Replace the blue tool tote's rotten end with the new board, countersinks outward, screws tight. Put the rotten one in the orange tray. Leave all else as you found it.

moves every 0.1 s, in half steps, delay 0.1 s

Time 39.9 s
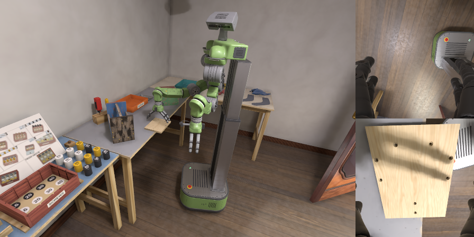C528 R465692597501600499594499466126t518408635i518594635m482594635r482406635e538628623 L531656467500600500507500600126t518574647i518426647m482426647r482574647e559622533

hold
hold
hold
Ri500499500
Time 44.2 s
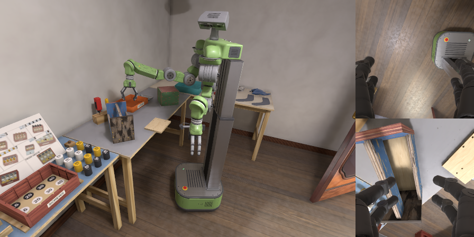C528 R406639579494599485595510531060t518462646i518538647m482538647r482462647e485594612 L530656461500600500493500600126t518574647i518426647m482426647r482574647e550622530

B534502539
B522501526
hold
hold
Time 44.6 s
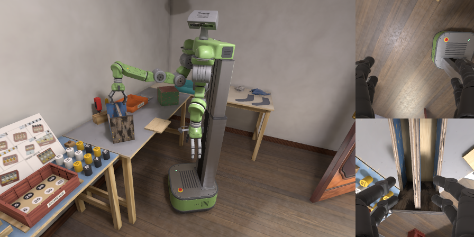C528 R394640560496599485591510540060t518462646i518538647m482538647r482462647e468594601 L529657455500600501483500599126t518574647i518426647m482426647r482574647e541621527

hold
hold
hold
hold
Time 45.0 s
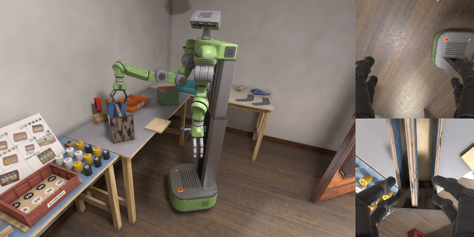C528 R396638562495599485591511540060t518462646i518538647m482538647r482462647e468594601 L531656456500600500483500599126t518574647i518426647m482426647r482574647e541621527

hold
hold
hold
hold
